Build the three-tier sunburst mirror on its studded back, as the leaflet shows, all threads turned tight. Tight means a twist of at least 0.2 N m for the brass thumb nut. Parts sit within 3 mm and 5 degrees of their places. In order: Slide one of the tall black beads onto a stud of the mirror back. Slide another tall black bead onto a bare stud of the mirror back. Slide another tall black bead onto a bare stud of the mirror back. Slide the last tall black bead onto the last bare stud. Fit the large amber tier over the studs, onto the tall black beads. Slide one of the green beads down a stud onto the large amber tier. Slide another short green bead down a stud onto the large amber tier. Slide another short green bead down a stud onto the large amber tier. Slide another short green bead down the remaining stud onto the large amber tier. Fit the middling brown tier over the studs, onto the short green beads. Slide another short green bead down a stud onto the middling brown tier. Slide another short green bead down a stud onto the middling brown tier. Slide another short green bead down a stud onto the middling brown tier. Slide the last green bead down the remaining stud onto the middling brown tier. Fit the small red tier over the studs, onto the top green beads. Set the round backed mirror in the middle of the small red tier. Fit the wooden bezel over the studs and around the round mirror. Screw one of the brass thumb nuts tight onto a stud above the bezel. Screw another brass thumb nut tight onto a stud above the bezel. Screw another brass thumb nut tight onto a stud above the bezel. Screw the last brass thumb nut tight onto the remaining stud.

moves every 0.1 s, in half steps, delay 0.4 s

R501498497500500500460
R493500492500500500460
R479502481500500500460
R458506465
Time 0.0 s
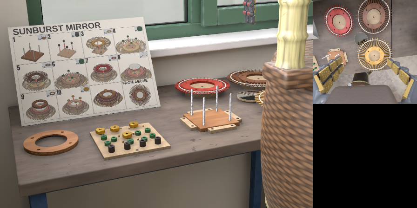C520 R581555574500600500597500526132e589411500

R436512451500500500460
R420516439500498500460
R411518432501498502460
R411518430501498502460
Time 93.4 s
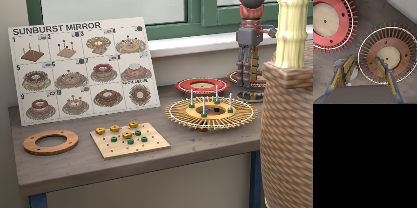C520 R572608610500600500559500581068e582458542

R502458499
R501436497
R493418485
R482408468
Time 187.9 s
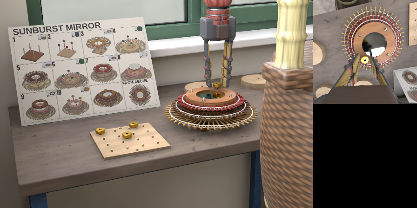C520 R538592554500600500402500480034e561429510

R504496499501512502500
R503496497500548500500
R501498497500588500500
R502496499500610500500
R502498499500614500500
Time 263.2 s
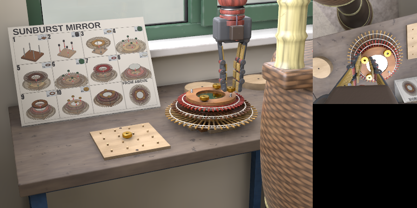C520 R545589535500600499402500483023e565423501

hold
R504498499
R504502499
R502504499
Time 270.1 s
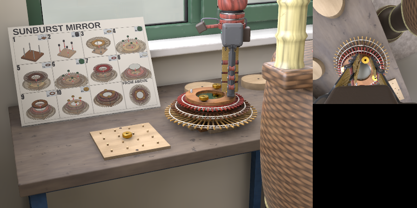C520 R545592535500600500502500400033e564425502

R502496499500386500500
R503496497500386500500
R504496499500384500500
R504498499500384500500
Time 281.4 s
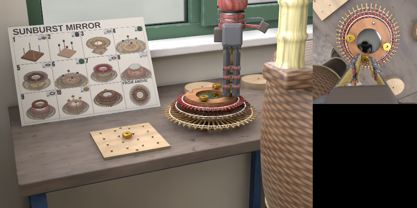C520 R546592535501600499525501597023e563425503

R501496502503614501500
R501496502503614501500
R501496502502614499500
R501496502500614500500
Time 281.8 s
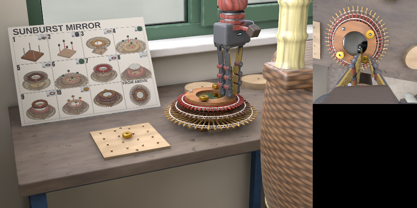C520 R545592534501600499587500548023e563425503

R501498502501614502500
R501498502503614501500
R501496502502614499500
R503496501502612499500
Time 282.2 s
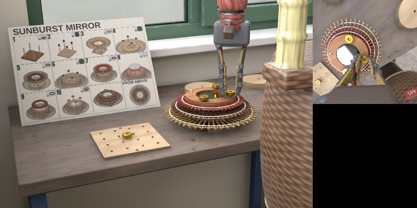C520 R545592534501600499595499469023e563425502

R503496501502614499500
R503496501502614499500
R503496501502614499500
R502496499503614501500
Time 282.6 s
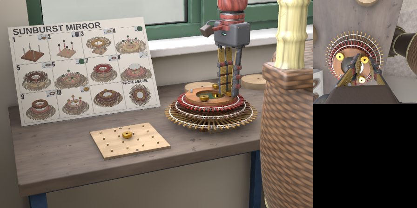C520 R545592535500600499543499410023e563425503

R502496499503606501500
R502496499500568500500
hold
R502496499500504500500
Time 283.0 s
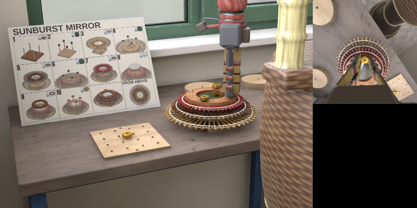C520 R545592535500600499464500407023e563425503

hold
R502496499500500500510
hold
R502496499500490500500
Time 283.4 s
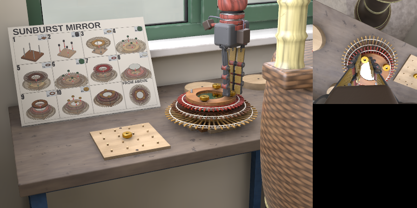C520 R545592535500600499430500428023e564425502

R501496497501452502500
R502496499501412502500
R503498497500392500500
R504498499500388500500
R503498497500386500500
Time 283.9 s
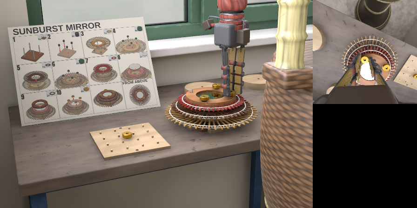C520 R545592535500600499431500428023e564425502

R502496499500386500500
R501496497500386500500
R502496499500386500500
R504498499500386500500
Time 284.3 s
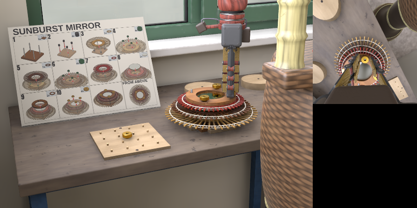C520 R545592535500600500495500400033e564425502

R504498499500386500500
R503498497500386500500
R501496497500386500500
R501496497498388501500
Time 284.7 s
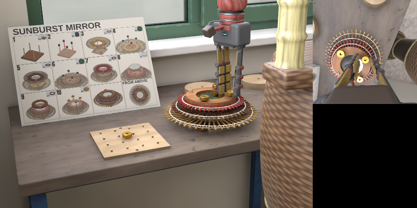C520 R545592535500600500569500428033e564425502

R502496499498388501500
R504498499500386500500
R502498499500386500500
R501498497500386500500
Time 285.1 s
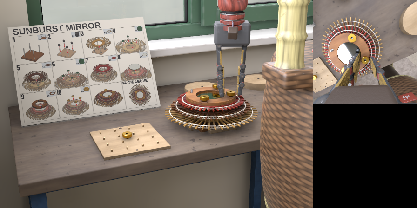C520 R545592535500600500600500501033e563425502

R502496499500386500500
R502496499501386502500
R502496499501386502500
R504498499500388500500
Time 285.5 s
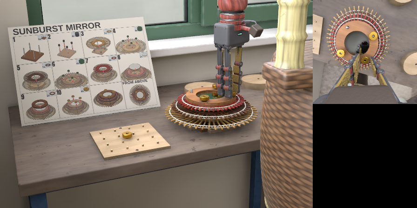C520 R545592535500600500568500573033e563425503

R504496499500386500500
R501496497500386500500
R501496497500386500500
R501498497500386500500
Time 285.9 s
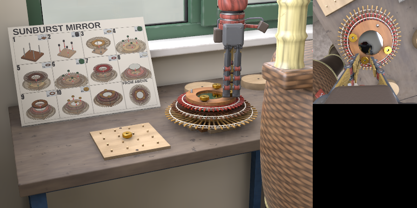C520 R545592535500600500493500600033e564425503

R502498499501388502500
R502498499501388502500
R504496499500394500500
R504496499500430500500
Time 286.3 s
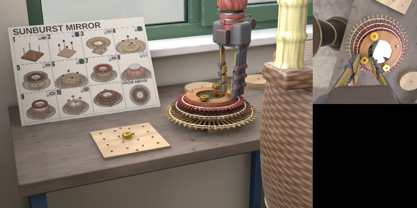C520 R545592535500600499423501563033e563425503

hold
hold
hold
R501498497500502500484
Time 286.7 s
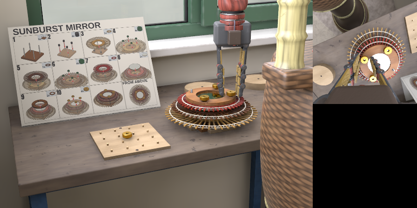C520 R545592535500600500401500489033e563425503

hold
R502496499500504500500
R502496499500512500500
R502496499500548500500
R501498497502588499500
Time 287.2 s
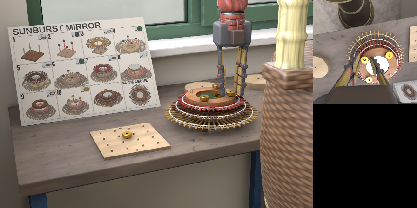C520 R545592535500600500403500478033e564425503

R502498499502610499500
R502498499501614502500
R502498499501614502493
R502498499500614500504
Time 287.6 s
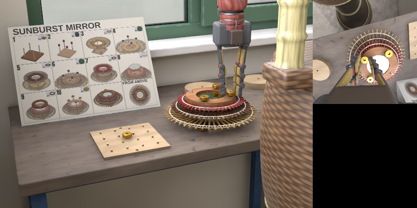C520 R545592535500600499400500492024e563425503

R499498498500614500500
R499498498500614500500
R500498500500614500500
R500498500500614500500
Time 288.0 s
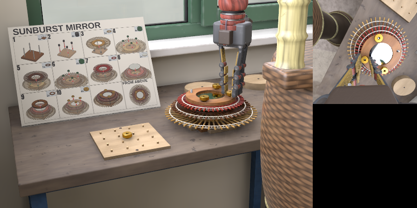C520 R545592535500600500425500566023e564425503

R500498500501614502500
R500498500503614501500
R498498501503614501500
R499496503500614500500
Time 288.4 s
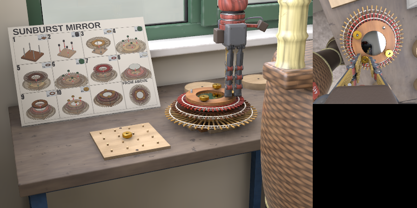C520 R546592535501600500496500600023e563425503

R499496503501614502500
R499498503503614501500
R500498500503614501500
R501496502503614501500
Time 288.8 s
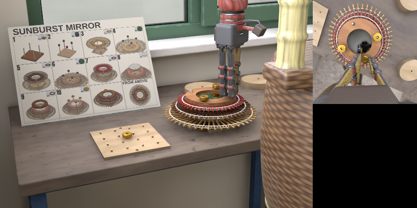C520 R546592534501600500571500571023e563425502

R501496502501614502500
R501496502501614502500
R501496502502614499500
R501496502502614499500
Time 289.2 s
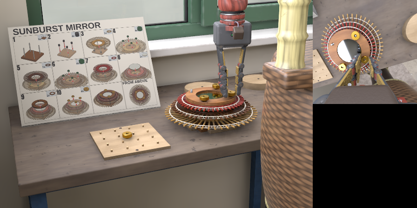C520 R545592535501600500600499497023e563425503

R501498502502614499500
R501496502503614501500
R503496501503614501500
R503496501502614499500
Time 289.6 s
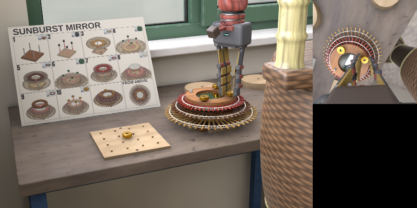C520 R545592535500600499566499425023e563425503

R503496501502614499500
R502496499502606499500
R502496499503568501500
R502496499500528500500
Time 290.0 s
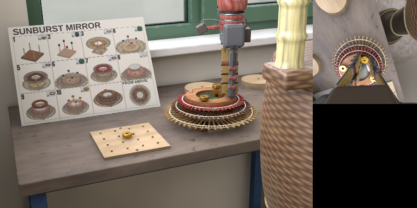C520 R545592535500600499491499400023e564425503

R502496499500506500500
hold
R502496499501498502510
hold
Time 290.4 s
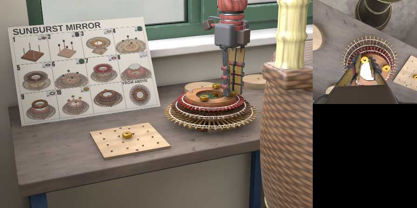C520 R545592535500600500430500429023e564425502

R502496499500490500500
R502496499500452500500
R502496499500412500500
R501498497500392500500
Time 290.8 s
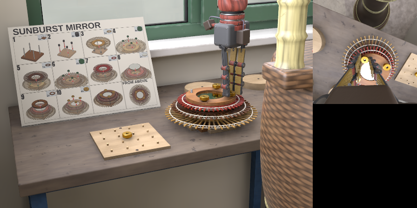C520 R545592535500600499428500431023e564425502

R503498497500386500500
R503498497500386500500
R504496499501386502500
R502496499500386500500
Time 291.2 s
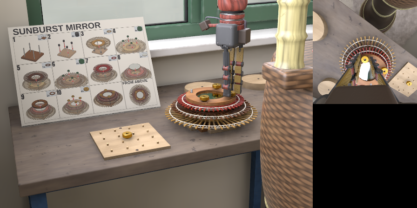C520 R545592535500600500445500417027e564425502

R502496499500384500500
R501498497500384500500
R503498497498386501500
R504498499500386500500
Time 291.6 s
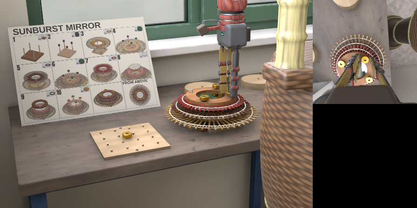C520 R545592535500600500532500405033e564425502

R502496499500386500500
R501496497500386500500
R501498497500386500500
R504498499500386500500
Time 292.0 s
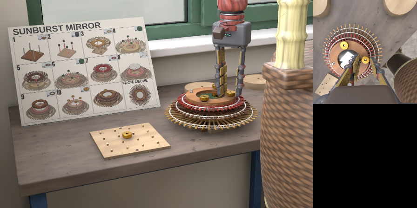C520 R545592535500600500591500459033e563425503

R504498499500386500500
R502496499500386500500
R502496499500386500500
R502496499500386500500
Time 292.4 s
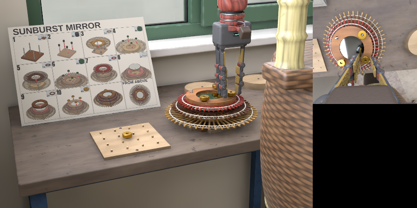C520 R545592535500600500592500539033e563425503

R503498497500386500500
R501498497500386500500
R502496499500384500500
R502496499500384500500
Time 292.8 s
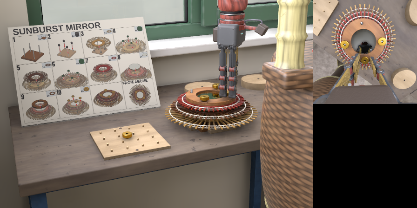C520 R545592535500600500534500594033e563425503

R504496499500386500500
R502498499500386500500
R502496499500386500500
R501496497500386500500
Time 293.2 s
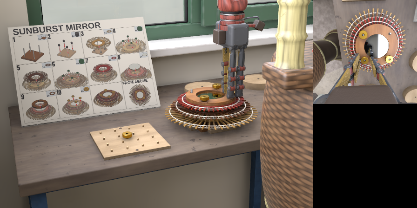C520 R545592535500600500455500589033e563425503

R501496497501394502500
R502498499501432502500
R504498499500472500500
hold
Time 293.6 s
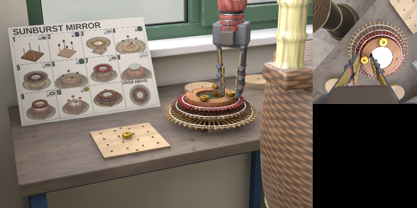C520 R545592535501600500404501527033e563425503

hold
R502496499500502500479
R502496499500504500500
R502496499500504500500
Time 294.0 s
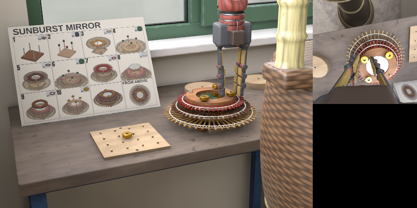C520 R545592535500600500403500477033e563425503

R501498497500512500500
R501498497500548500500
R503498497501588502500
R502496499501610502500
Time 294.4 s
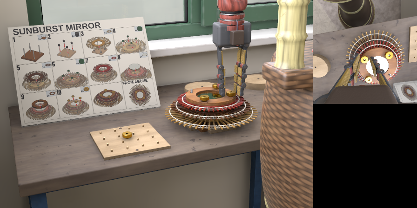C520 R545592535500600500403500478033e563425503

R502496499500614500500
R502496499500614500500
R502496499500614500500
R500496500500614500500
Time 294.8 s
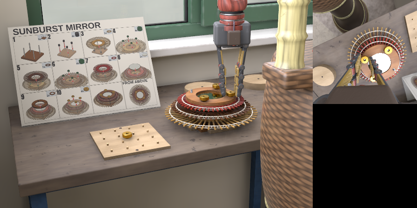C520 R545592535500600500401500510024e563425503

R500496500500614500500
R500496500500614500500
R500496500500614500500
R500496500501614502500
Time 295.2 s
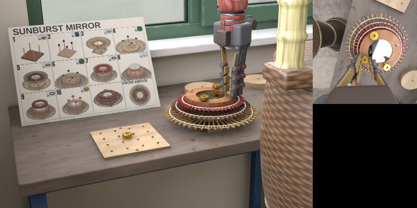C520 R545592535500600500439500579023e563425503

R500496500503614501500
R499496503503614501500
R499496503500614500500
R499496503501614502500
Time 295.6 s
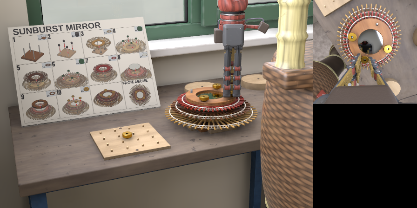C520 R546592535501600499516500599023e563425503

R501496502503610501500
R501496502503584501500
R501496502502558499500
R504496499500474500500
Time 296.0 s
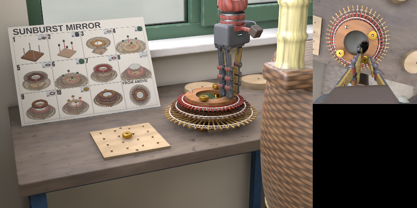C520 R545592534501600500577500564023e563425503

hold
hold
hold
hold
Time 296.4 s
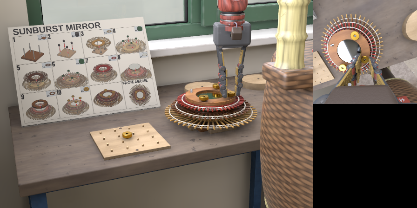C520 R545592534501600500600499499023e563425503

R501496497500500500515
hold
hold
hold
R502498499
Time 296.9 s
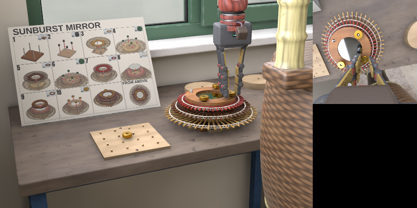C520 R545592535500600499598500518023e563425503

hold
hold
R503496497
R501486497
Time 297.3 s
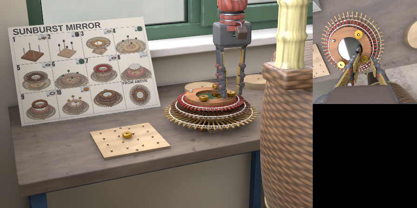C520 R545592534501600499598500518033e563425503

R497476497500496500500
R474470491501484502500
R450472480500468500500
R429482474500448500500
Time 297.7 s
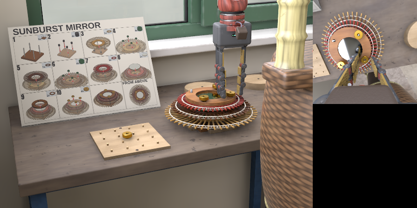C520 R545592534501600499598500518038e563425503

R418492473500432500500
R416500472501424502500
R415500470501420502500
R415500470499420503500
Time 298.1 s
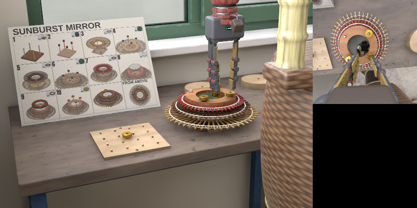C520 R538587532501600500594499533038e561421499

R415498470498418501500
R416500472499418503500
R416500472499420503500
R415500470499420503500
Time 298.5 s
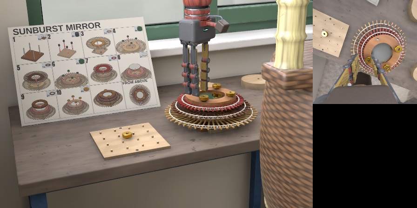C520 R520587526501600501563499578038e552423494

R415498470501420502500
R416502472501420502500
R418510472499422503500
R425526474499430503500
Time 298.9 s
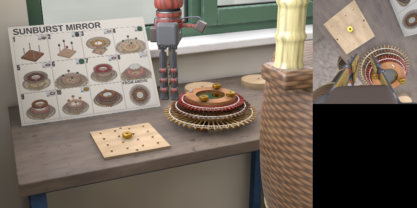C520 R502588520501600500510500599038e542425490

R434544477499440503500
R453562483500460500500
R471572488501480502500
R489562493
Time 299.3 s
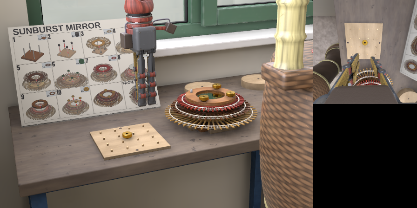C520 R484590515500600500455500589038e532429486

R499542498
R504518501
R506506498
hold
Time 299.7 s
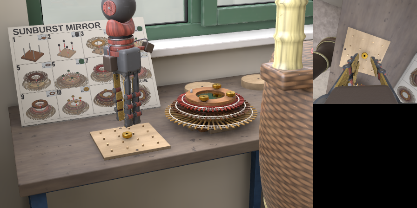C520 R475603511501600500434500575038e521441487

R502496499500500500500
R502496499
hold
R504500499
